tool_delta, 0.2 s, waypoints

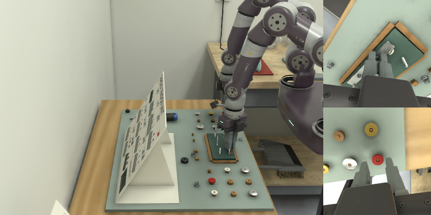R 278 722 1484, 0 100 0, -1 0 100, 32. L 250 736 1186, -1 100 0, -86 -1 -50, 8. Base. Camera 781, 0 44 90, 100 0 0

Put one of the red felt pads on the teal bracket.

R500500500 L500500500500500556492 B500500500
